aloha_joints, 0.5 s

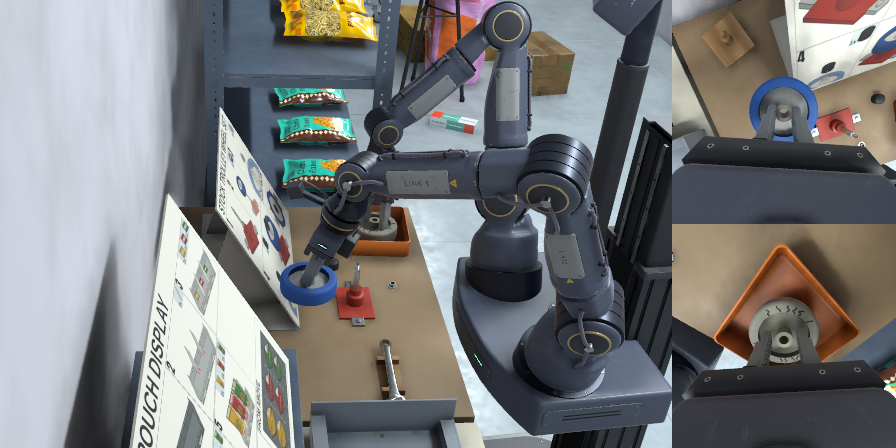R joints 33 2 18 128 -27 48 -36, 303 -313 46, 0 0 -100, 62 -79 0, 35. L joints -20 27 10 92 -27 53 12, 505 29 159, 30 -17 -94, -49 -87 0, 22. Torso joints 431. Camera 742 1247 1025, -19 -83 -52, -98 19 6
[-0.353, 0.476, 0.177, 1.613, -0.479, 0.921, 0.203, 0.20, 0.577, 0.031, 0.312, 2.231, -0.474, 0.845, -0.620, 0.32, 0.431]

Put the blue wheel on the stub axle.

[-0.555, 0.452, 0.238, 1.757, -0.512, 0.894, 0.368, 0.00, 0.576, 0.031, 0.312, 2.231, -0.474, 0.845, -0.619, 0.32, 0.431]
